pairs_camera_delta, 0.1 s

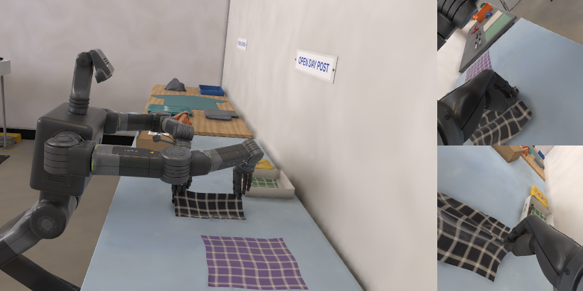R 70 178 1550, -9 96 28, -9 -28 95, 0, tips 14 40 125, 21 50 126, 4 49 126, -13 47 122, -28 49 109. L -162 164 1517, -10 96 27, -9 -28 96, 0, tips 15 -38 125, 23 -50 126, 4 -49 125, -12 -47 121, -28 -49 109. Base. Camera 674, 10 -96 -28

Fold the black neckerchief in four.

R: position x=+0 y=-26 z=-4 rotation rx=+0.0 ry=-0.5 rz=-0.1 thumb thumb_x=+2 thumb_y=+18 thumb_z=-7 index index_x=-1 index_y=-11 index_z=-4 middle middle_x=+0 middle_y=-4 middle_z=-2 ring ring_x=+0 ring_y=+0 ring_z=+0 little little_x=+0 little_y=+0 little_z=+0 | L: position x=-1 y=-26 z=-3 rotation rx=+0.5 ry=-0.5 rz=+0.0 thumb thumb_x=+2 thumb_y=-18 thumb_z=-7 index index_x=-2 index_y=+11 index_z=-5 middle middle_x=+0 middle_y=+4 middle_z=-2 ring ring_x=+0 ring_y=+0 ring_z=+0 little little_x=+0 little_y=+0 little_z=+0 | base forward=+0 left=+0 turn_left=+0.0
